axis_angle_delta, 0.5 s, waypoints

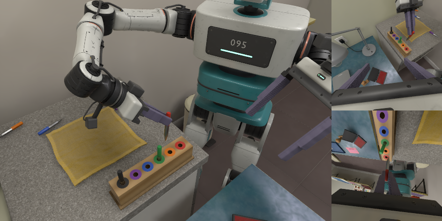R 421 -108 1050, -54 45 -71, -54 -83 -13, 12. L 409 152 1124, 42 -45 -79, -74 -68 0, 128. Base. Camera 834 122 1517, -65 -35 -68, -48 88 0

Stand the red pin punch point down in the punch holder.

right position: -1.0 3.6 -0.2; rotation: 0.05 0.85 -0.53 14.8; gripper: 0.0
left position: 0.0 0.0 0.0; rotation: -0.15 0.44 0.88 0.1
base: 0.0 0.0 0.0
